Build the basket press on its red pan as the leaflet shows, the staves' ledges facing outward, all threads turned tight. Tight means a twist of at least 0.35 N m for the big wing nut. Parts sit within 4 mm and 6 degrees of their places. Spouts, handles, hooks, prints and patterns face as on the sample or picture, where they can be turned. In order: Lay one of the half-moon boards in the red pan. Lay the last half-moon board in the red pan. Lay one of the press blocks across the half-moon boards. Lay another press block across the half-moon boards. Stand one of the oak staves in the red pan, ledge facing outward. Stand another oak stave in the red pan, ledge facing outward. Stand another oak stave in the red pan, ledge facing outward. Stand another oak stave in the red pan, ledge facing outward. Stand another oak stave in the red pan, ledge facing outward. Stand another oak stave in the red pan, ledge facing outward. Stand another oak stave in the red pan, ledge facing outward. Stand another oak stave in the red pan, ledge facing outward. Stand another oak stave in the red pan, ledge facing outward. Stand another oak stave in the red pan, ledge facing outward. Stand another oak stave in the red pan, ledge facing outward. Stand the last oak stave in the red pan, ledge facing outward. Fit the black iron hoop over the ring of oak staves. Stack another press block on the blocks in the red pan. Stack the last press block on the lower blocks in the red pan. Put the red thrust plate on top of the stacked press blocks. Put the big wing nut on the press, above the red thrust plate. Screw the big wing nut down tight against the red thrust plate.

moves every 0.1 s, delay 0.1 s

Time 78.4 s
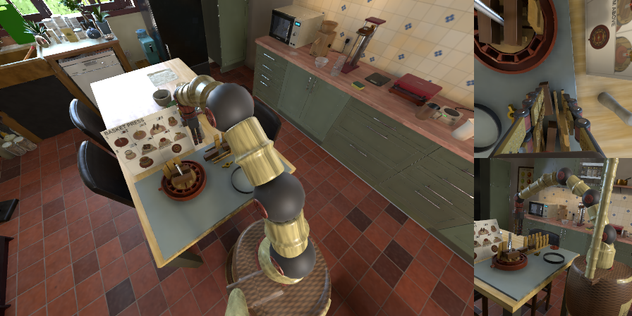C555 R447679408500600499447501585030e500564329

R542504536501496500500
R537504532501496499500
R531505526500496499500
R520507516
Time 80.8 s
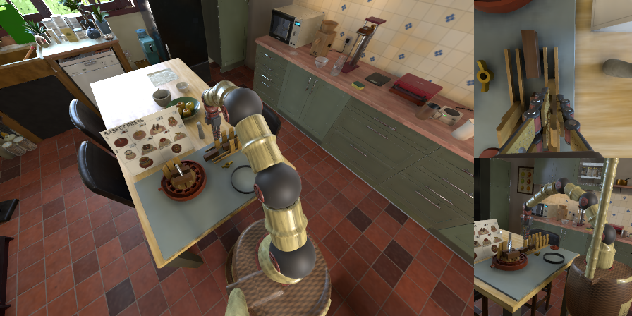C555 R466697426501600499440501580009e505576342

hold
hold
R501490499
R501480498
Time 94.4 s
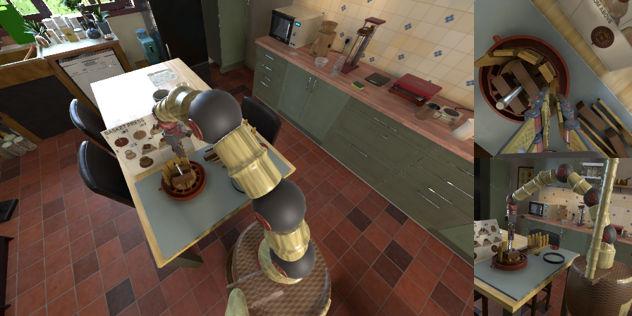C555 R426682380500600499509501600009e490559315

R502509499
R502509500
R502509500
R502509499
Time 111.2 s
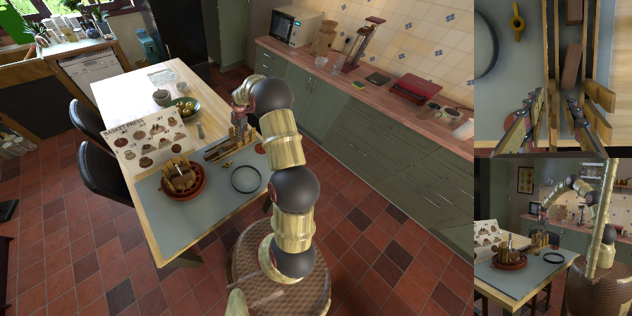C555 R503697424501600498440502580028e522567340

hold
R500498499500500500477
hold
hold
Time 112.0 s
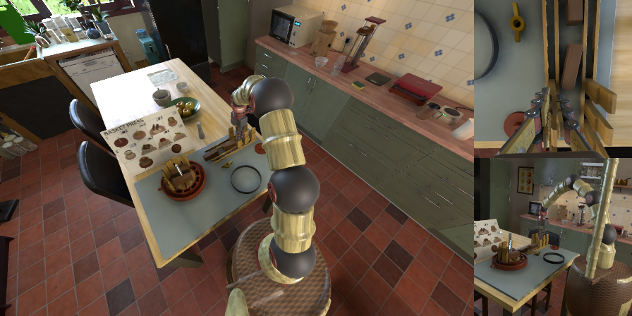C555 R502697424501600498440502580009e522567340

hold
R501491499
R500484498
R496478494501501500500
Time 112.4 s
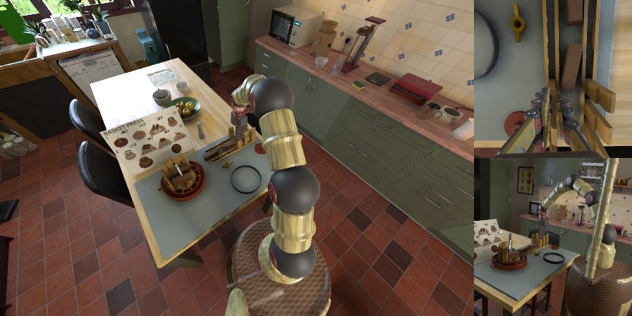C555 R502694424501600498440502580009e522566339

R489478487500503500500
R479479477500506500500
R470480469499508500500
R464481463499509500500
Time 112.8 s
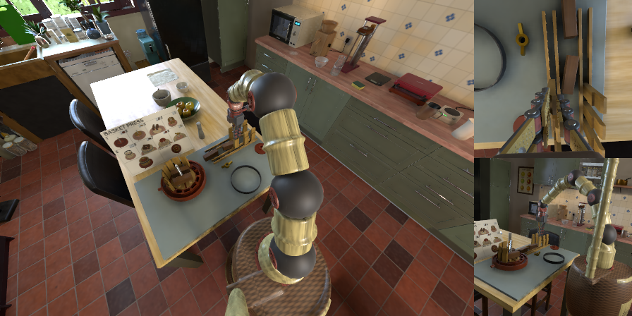C555 R494686416501600499446501584009e520559331

R462481461499509500500
R463482460500510500500
R464483461499510501500
R464483461499510501500
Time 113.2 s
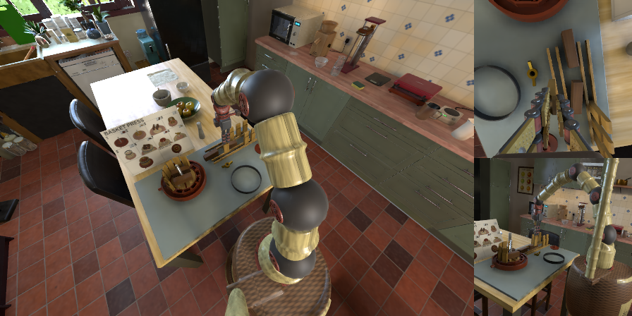C555 R479679400501600499458501591009e515552320

R464483462499510501500
R463483461499510500500
R463484461499509501500
R463484461499509501500
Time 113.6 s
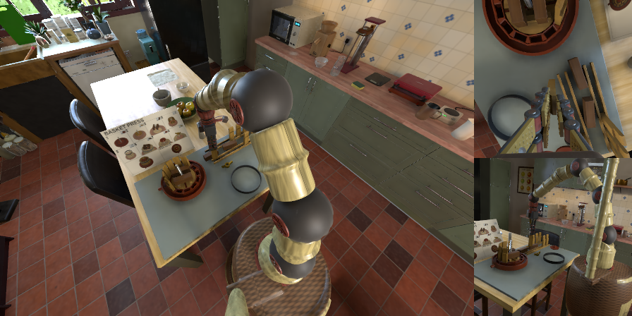C555 R463673384501600499472501596009e511547309

R464484461499510501500
R463484461499510500500
R463485461499510500500
R462487461500510501500
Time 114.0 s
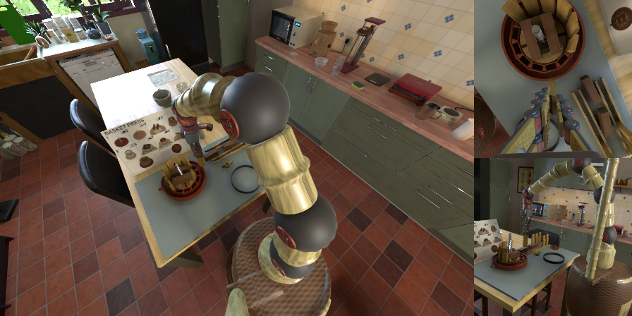C555 R448667369502600499486502599009e507544301

R462490460500510501500
R463495459499510501500
R463500460499510501500
R465510463499509501500
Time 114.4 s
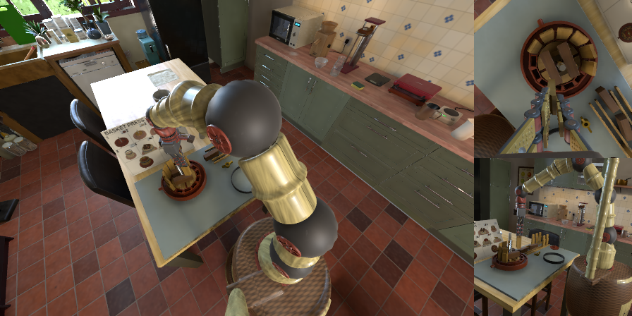C555 R432665352501600499500501600009e502543294

R469519467499508501500
R478527476499506501500
R488529485500504501500
R496526493
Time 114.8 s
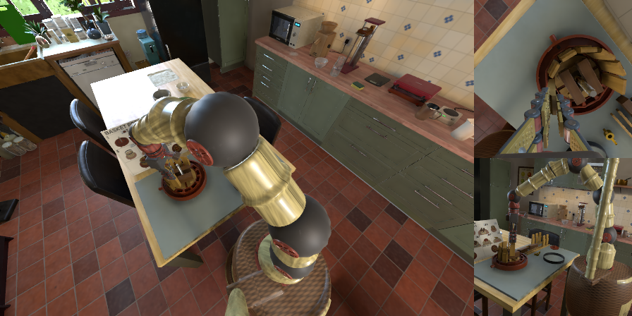C555 R422675342501600499509501600009e495547294

R500517498500501501500
R502507500
R502501499500500500500
hold
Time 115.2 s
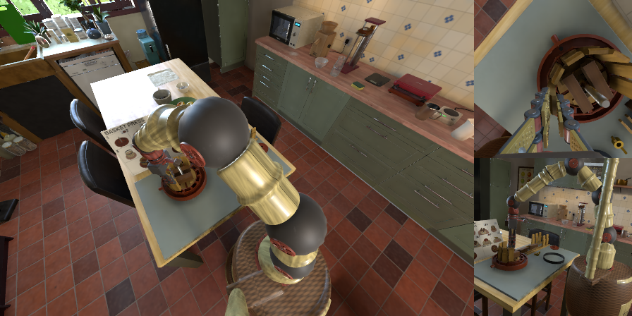C555 R422681341500600498510502599009e493549294

R501498499
R502499500
R502502500
R503506500
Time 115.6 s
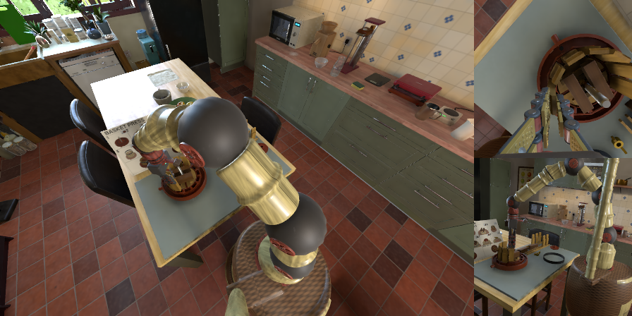C555 R422681341501600499510501599009e493549295

R503508500
R502509500
R501509499
R501509499
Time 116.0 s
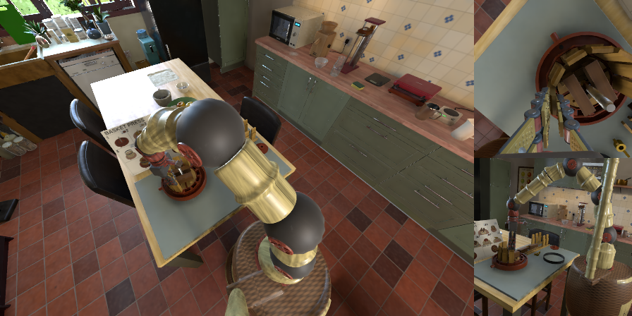C555 R422686341501600498510502599009e491551296

R502507499
R502506499
R502503499
hold
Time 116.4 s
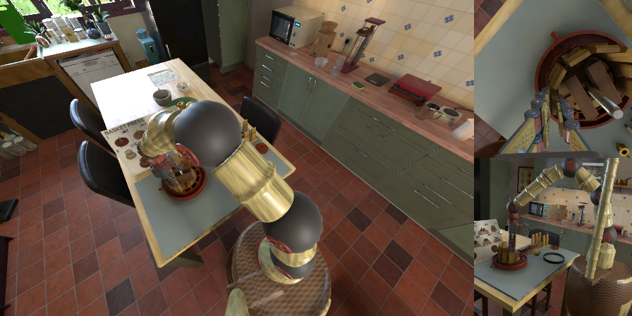C555 R422689341501600499510501599009e490552297

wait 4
R502498500
hold
hold
hold
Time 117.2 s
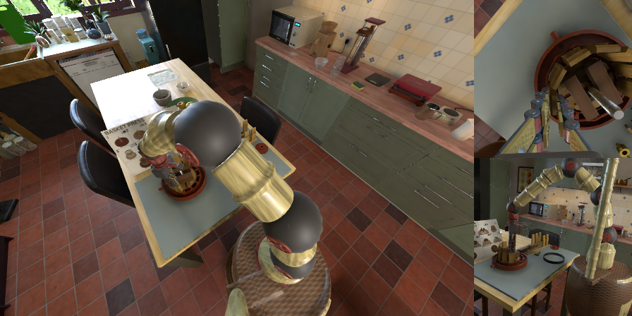C555 R422689341500600499510501599009e490552297

R502498499500500500510
hold
hold
hold
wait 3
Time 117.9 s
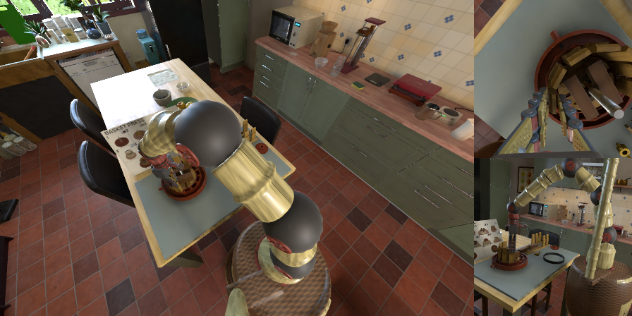C555 R422689341500600498510502599019e490552297

hold
R501494499
R501486499
R503475502500502500500
R506466505500504500500
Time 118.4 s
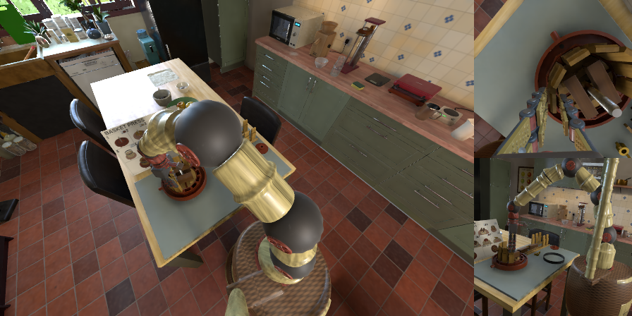C555 R422686341501600498510502599019e492550296

R512465514500510500511
R520471526500518500500
R525480536500524500500
R528487541500527500500
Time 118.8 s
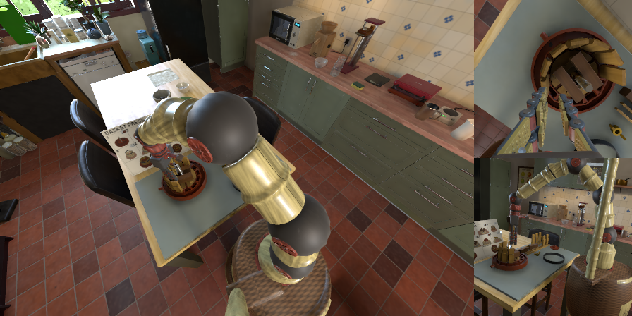C555 R428673350500600499529501596019e499546297

R529493540500528499500
R529496540501528499500
R529497540501528500500
R530498540501528500500
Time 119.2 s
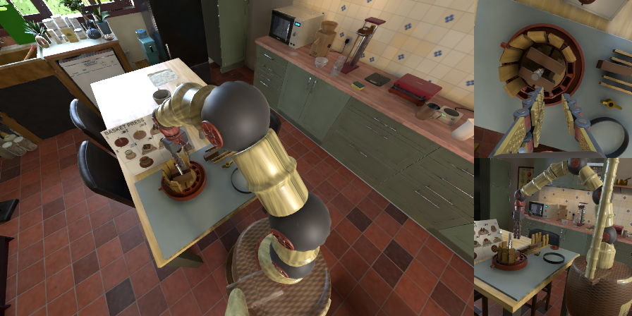C555 R439671366500600499564501577030e503547303

R530499540500528500500
R529501540500528499500
R529501541501528499500
R529501540501528499500
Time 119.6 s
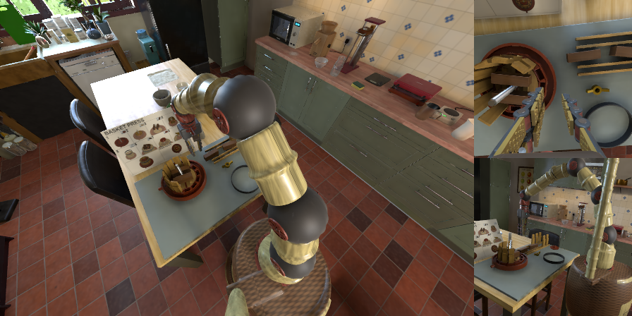C555 R450672384500600498589501545030e505550312

R530500540501528500500
R530501539501528500500
R530501540501528500500
R529501540501528499500
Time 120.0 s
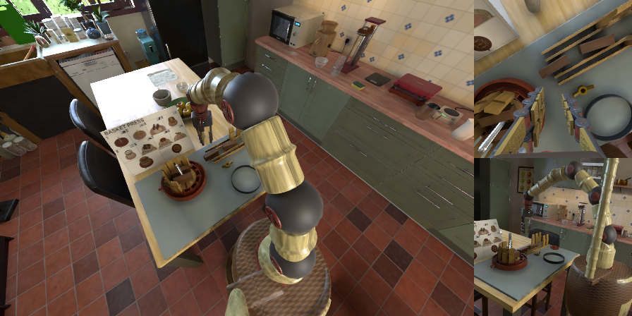C555 R462673400500600499600500505030e509554321

R529501541501528499500
R529502540500528500500
R529502540501528500500
R530503539501528500500
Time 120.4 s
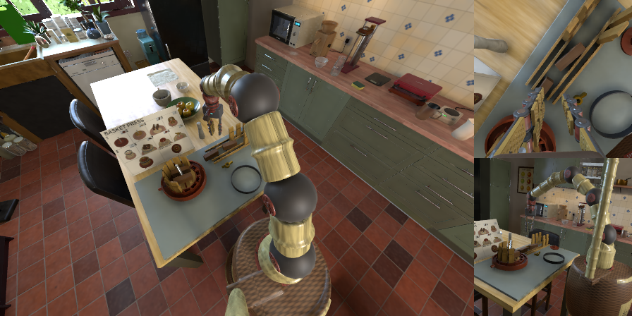C555 R473674418500600498594500465030e512561331

R529505539501527500500
R529508539500527500500
R526511536501525499500
R522516530501521499500
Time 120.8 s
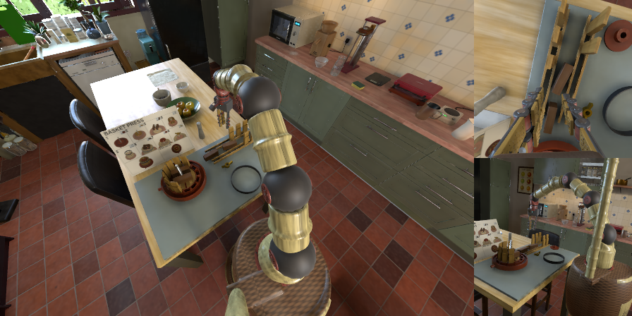C555 R484677434500600498573499431030e515570343

R515516520501515500500
R509515509501508500500
R503510501
R500504498
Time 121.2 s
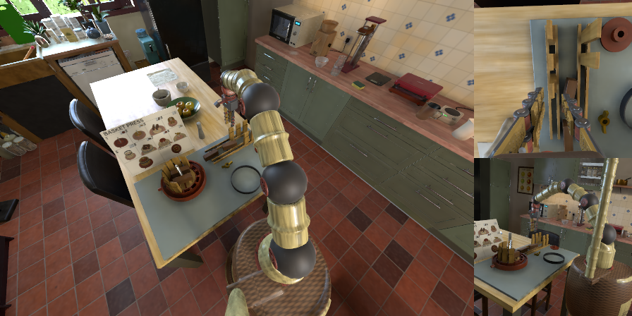C556 R489684441500600499559499419030e516576347

hold
hold
hold
hold
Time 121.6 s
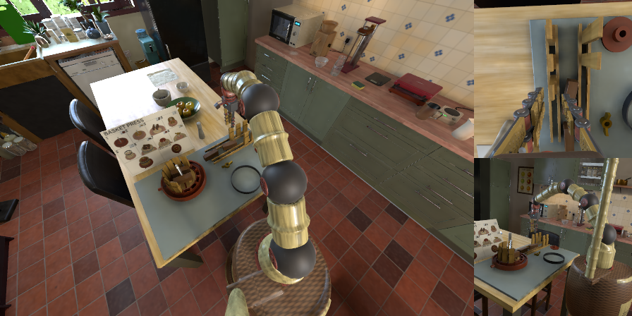C555 R489685442501600499559499419030e516576347

R501504499
R501511500
R501520499
R500524500500501501485
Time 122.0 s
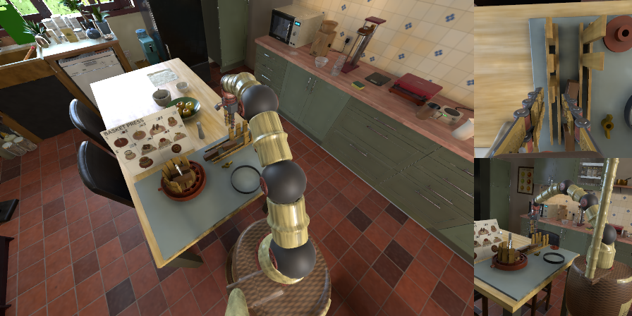C555 R489690442501600499559499419030e516578349

R500520499
R501513499500500500500
R501505499
Re498504507
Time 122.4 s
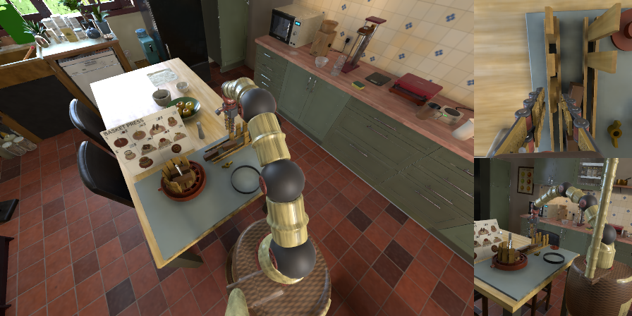C556 R489697442500600499559499419020e515582350

hold
R501498498500500500485
hold
R501498499
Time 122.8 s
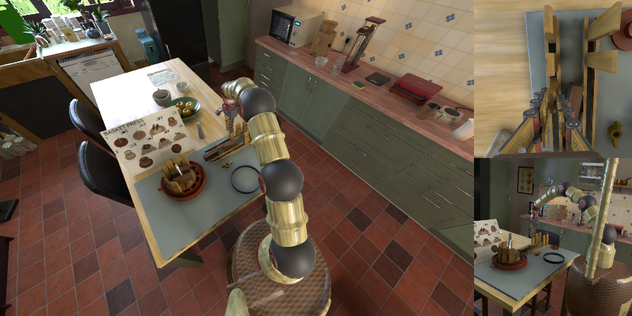C556 R489697442500600499559499419010e515581351

hold
hold
hold
hold
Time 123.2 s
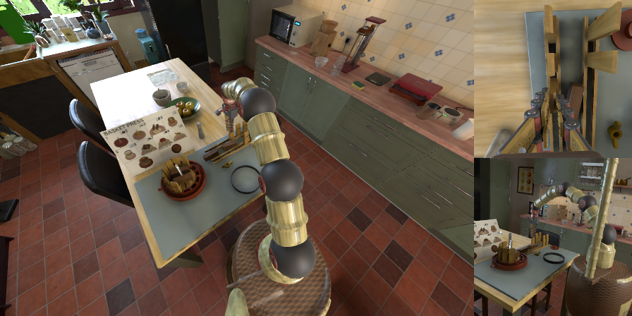C556 R489697442500600499559499419009e515581351

hold
R501490499
R501482498
R498476495500496500500
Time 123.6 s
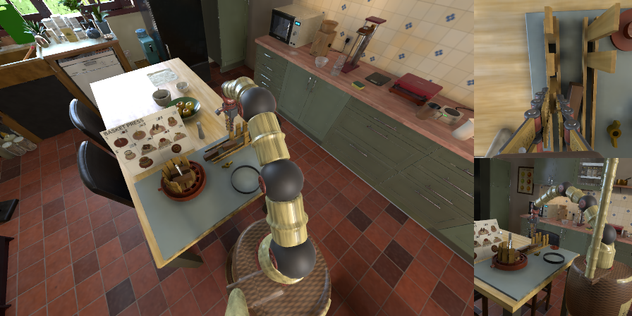C556 R489694442500600499559499419009e516579349

R493476488500491500500
R484478479500484500500
R477483470500477500500
R473487466500473500500
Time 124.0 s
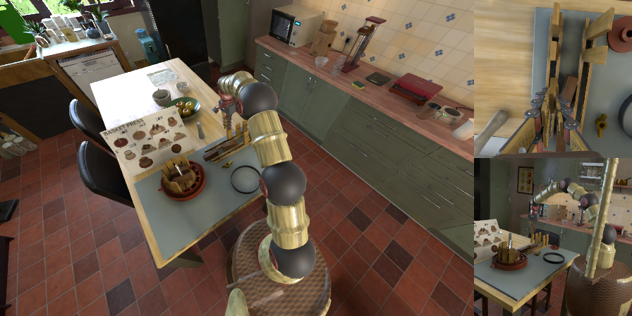C556 R483686434500600499575499434009e513571343

R472488465499472500500
R473490464499472500500
R473491465499472500500
R474492465499471500500
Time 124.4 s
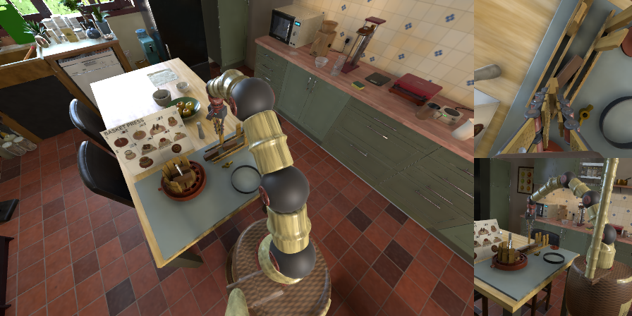C555 R471682420501600499595499469009e509564334

R474493465499471500500
R473493464500472500500
R473493464500472501500
R473493464499471500500
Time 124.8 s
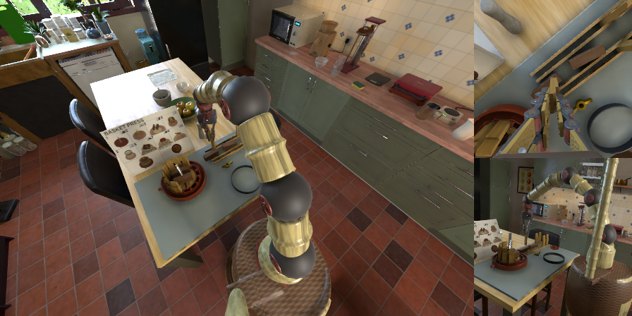C555 R460680406501600500599499510009e505558325

R474494465499471500500
R473494465499472500500
R473495465499472501500
R473496465500472501500
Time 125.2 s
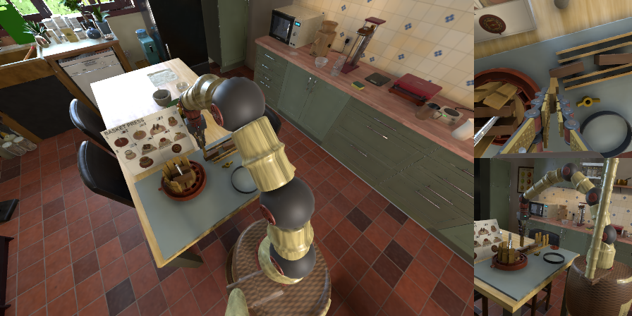C555 R448678391502600500587499549009e501555318

R474497465500472500500
R477500468500475500500
R481502474499479500500
R488505483499486501500
